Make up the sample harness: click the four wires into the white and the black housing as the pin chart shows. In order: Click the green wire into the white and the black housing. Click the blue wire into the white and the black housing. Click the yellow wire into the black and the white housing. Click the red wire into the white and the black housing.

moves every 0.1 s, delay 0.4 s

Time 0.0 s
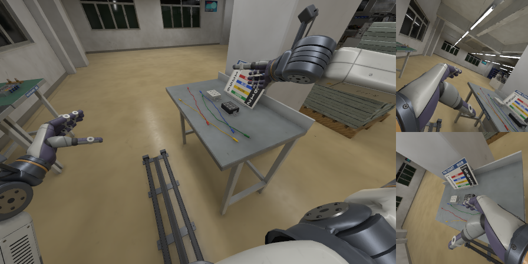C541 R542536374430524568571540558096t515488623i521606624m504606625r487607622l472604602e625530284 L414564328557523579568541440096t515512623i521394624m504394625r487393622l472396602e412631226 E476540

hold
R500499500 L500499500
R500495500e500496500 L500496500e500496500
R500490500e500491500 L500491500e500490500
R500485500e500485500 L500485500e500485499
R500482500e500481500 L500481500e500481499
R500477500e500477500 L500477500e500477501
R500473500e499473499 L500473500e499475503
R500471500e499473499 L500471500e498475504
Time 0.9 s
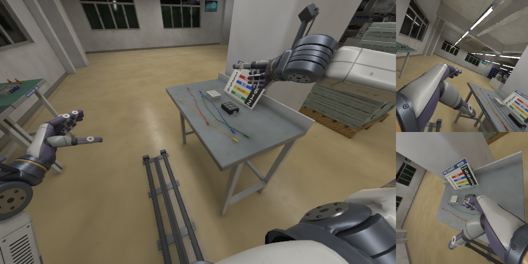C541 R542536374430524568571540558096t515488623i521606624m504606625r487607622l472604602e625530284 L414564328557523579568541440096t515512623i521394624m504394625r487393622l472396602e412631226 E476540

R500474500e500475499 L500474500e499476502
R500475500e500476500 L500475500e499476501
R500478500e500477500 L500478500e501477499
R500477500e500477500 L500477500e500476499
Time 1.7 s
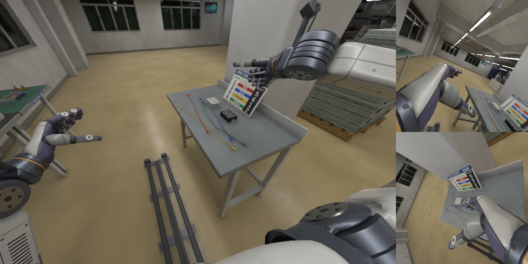C541 R542534374430524568571540558096t515488623i521606624m504606625r487607622l472604602e625528284 L414563328557523579568541439096t515512623i521394624m504394625r487393622l472396602e411631228 E476540

R500477500e500477500 L500477500e500477499
R500475500e500476500 L500476500e500476501
R500477500e500477500 L500477500e500477500
R500477500e500477500 L500477500e501477500
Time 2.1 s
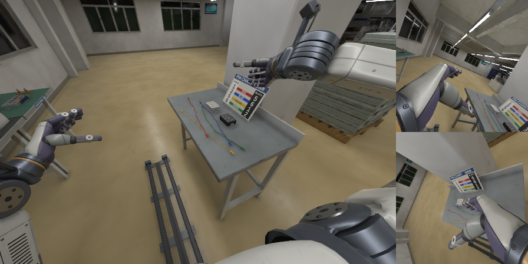C541 R542535374430524568571540558096t515488623i521606624m504606625r487607622l472604602e625528284 L414563328557523579568541439096t515512623i521394624m504394625r487393622l472396602e411631227 E476540

R500477500e500477500 L500477500e500477500
R500477500e500477500 L500477500e500477499
R500477500e500477500 L500477500e500477500
R500477500e500477500 L500477500e500477500
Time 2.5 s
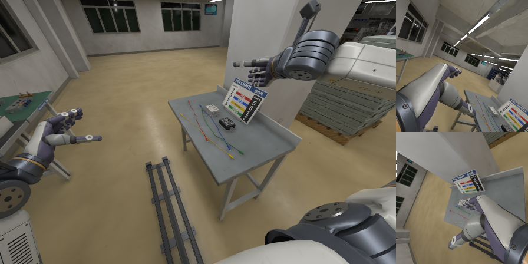C541 R542534374430524568571540558096t515488623i521606624m504606625r487607622l472604602e625528284 L414563328557523579568541439096t515512623i521394624m504394625r487393622l472396602e411631228 E476540

R500477500e500477500 L500477500e500477500
R500477500e500477500 L500477500e500477499
R500477500e500477500 L500477500e501477499
R500476500e500476500 L500476500e501476500
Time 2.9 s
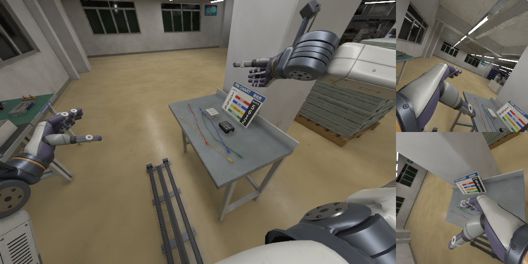C541 R542535374430524568571540558096t515488623i521606624m504606625r487607622l472604602e625528284 L414563328557523579568541440096t515512623i521394624m504394625r487393622l472396602e411631227 E476540

R500476500e500476500 L500476500e501476500
R500476500e500476500 L500476500e500476500
R500478500e500478500 L500478500e500477499
R500481500e501480501 L500481500e501479497
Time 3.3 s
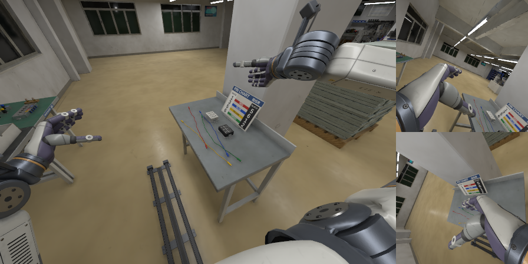C541 R542535374430524568571540558096t515488623i521606624m504606625r487607622l472604602e625529284 L414563328557523579568541440096t515512623i521394624m504394625r487393622l472396602e411631227 E476540

R500485500e501484502 L500485500e502481495
R500490500e501489501 L500491500e502487496
L500496500
hold
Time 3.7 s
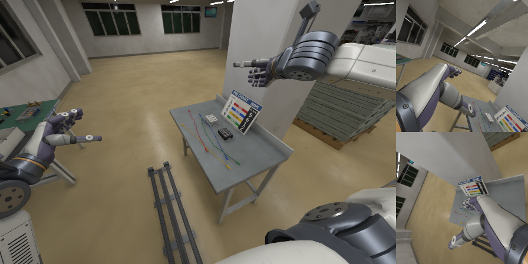C541 R542535374430524568571540558096t515488623i521606624m504606625r487607622l472604602e625529284 L414563328557523579568541440096t515512623i521394624m504394625r487393622l472396602e411631227 E476540

hold
hold
hold
hold
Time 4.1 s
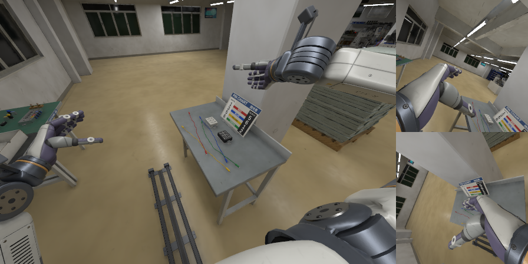C541 R542537374430524568570540558096t515488623i521606624m504606625r487607622l472604602e625530284 L414565328557523579568541439096t515512623i521394624m504394625r487393622l472396602e412631226 E476540

L500499500m500501500
Li498500500m500515500r500508501l500501501
Li496500500m500547485r500538496l502520507
Li495500500m501555465r502563471l505552498
Lm502543453r502555450l507563472
Li498500500m502519463r503528451l505543452
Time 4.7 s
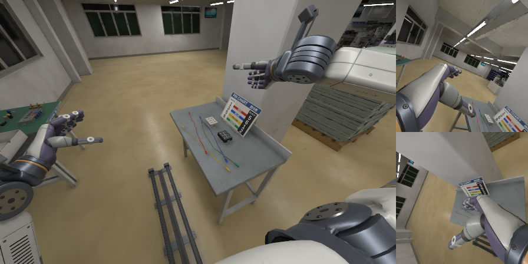C541 R542536374430524568571540558096t515488623i521606624m504606625r487607622l472604602e625530284 L414565328557523579568541440096t515512623i521394624m504394625r487393622l472396602e412631226 E476540

Ll503516462
Ll500499482
Lr500500497l500499495
Rm500499500 Lr500500498l500499497
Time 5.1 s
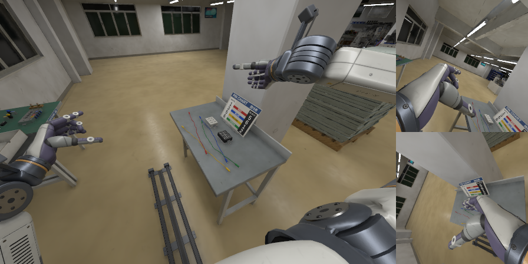C541 R542536374430524568571540558096t515488623i521606624m504606625r487607622l472604602e625530284 L414564328557523579568541440074t515512623i516395624m505451593r489454596l476446601e412631226 E476540

Ri498500500m500485500r500492501l500499501
Ri496500500m500453485r500462496l502480507
Ri495500500m501444465r502437471l505448498 Ll500500499
Rm502457453r502445450l507437472
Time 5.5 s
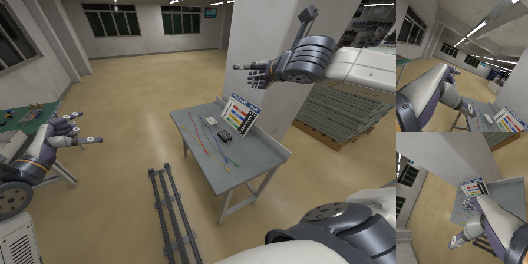C541 R542536374430524568571540558096t515488623i521606624m504606625r487607622l472604602e625530284 L414564328557523579568541440072t515512623i516395624m506457575r490460567l478461561e412631226 E476540

Ri498500500m502481463r502472451l505457452
Rr501495471l503484462
Rl500501482
Rl500501495
